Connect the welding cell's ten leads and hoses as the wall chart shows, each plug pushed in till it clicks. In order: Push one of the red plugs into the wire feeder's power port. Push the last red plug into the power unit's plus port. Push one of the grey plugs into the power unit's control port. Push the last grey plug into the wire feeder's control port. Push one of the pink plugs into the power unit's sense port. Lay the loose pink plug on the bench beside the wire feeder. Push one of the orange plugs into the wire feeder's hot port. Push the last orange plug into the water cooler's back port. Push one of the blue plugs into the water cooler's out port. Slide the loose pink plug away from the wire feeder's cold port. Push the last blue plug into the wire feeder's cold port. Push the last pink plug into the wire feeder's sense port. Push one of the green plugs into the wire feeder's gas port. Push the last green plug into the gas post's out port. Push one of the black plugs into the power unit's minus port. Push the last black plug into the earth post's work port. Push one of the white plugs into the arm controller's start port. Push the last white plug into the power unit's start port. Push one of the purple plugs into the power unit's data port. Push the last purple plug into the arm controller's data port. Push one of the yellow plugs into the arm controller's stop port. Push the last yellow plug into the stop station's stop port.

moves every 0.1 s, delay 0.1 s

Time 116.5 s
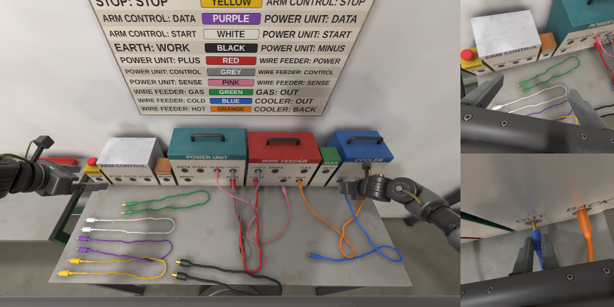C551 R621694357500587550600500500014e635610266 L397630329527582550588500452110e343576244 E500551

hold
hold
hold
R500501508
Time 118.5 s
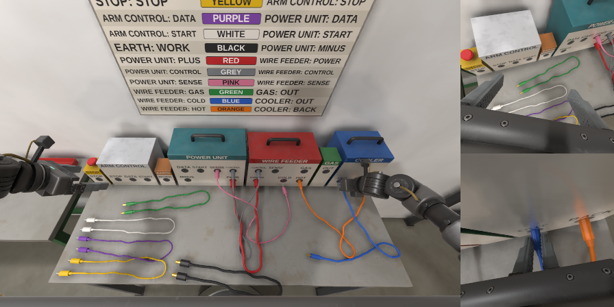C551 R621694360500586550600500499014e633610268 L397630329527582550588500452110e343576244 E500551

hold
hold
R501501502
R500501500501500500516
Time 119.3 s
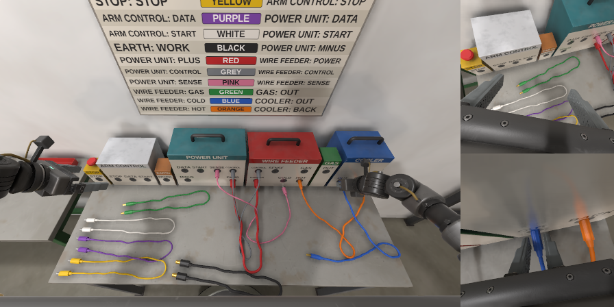C551 R621694360500586551600500500030e633610267 L397630328527582550588500452110e343576243 E500551

R500500499
R500498498
R500489493
R499479487
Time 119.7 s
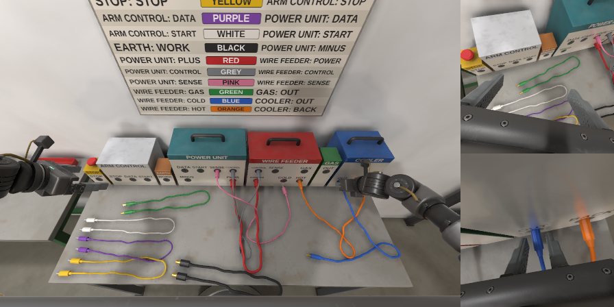C551 R621693359500586551600500500030e634609266 L397630328527582550588500452110e343576243 E500551

R492472483
R482471482e515485488
R466476487
R453485492499499501497
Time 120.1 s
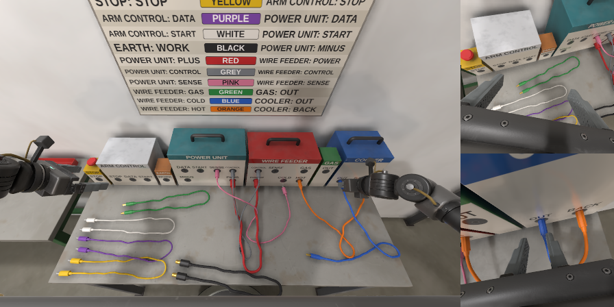C551 R616683353501586551600500499030e639605262 L397630328527582550588500452110e343576244 E500551

R445494498499498501500
R444499502
R444505504500498500500
R445508504
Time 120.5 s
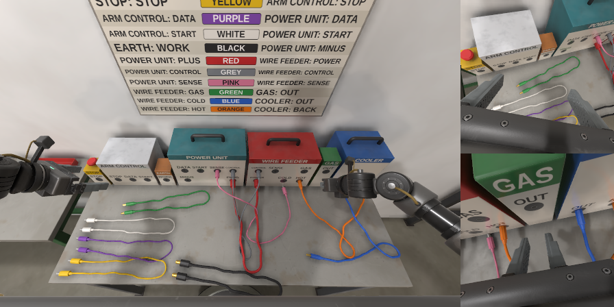C551 R591681352499586550600500502027e632612266 L397630328527582550588500452110e343576243 E500551

R446511505500498500500e470521519
R448512506
R454514507
R462514505500499500500
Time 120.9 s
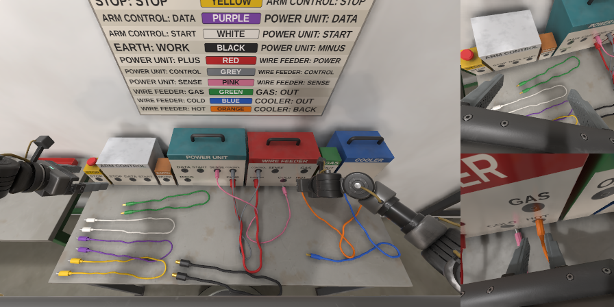C551 R570686354498586550600500504027e619621273 L397630328527582550588500452110e343576243 E500551

R473514504
R482513502
R491508501
hold
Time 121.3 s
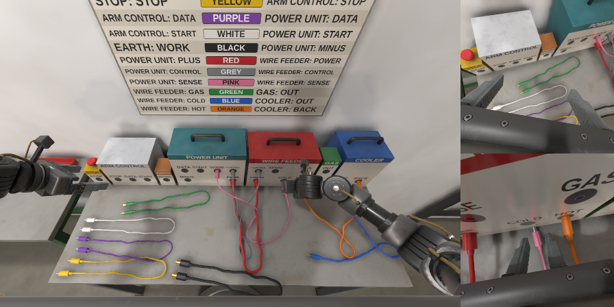C551 R562691356498587550600500504027e613624275 L397630328527582550588500452110e343576243 E500551

hold
hold
R499514503499493500500
R498527505499488500500
R499528504500491500500
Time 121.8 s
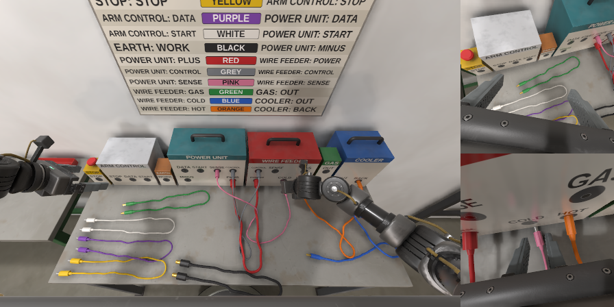C551 R561693356496587550600500508027e612624276 L397630328527582550588500452110e343576244 E500551

R500521502
R500515500
R500511499
R500507500
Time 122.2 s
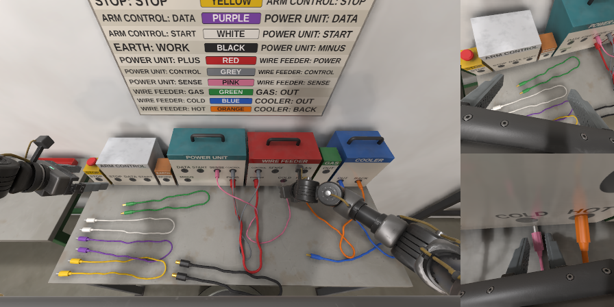C551 R561703357492587549599500516027e610625276 L397630328527582550588500452110e343576243 E500551

R500504500
hold
hold
R500500500500500500473
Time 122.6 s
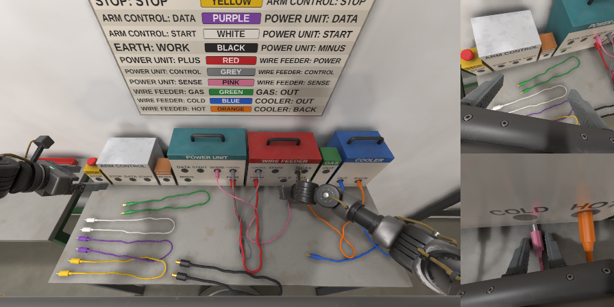C551 R561705357492587549599500516027e609626276 L397630328527582550588500452110e343576243 E500551

hold
hold
hold
R500499500
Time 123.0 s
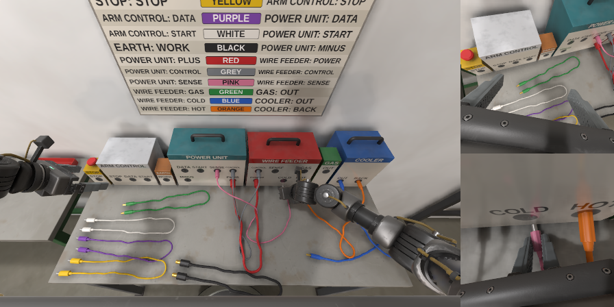C551 R561705357492587549599500516015e609626276 L397630328527582550588500452110e343576243 E500551

R497495498e502497502
R493492496
R485491494500499500500
R479493491500498500500
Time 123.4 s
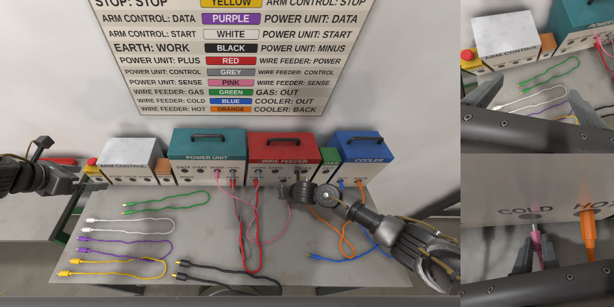C551 R559703356492587549599500516015e610625276 L397630328527582550588500452110e343576243 E500551

R473496488500497500500
R471500487500497500500
R474502488500498500500
R479504490500498500500
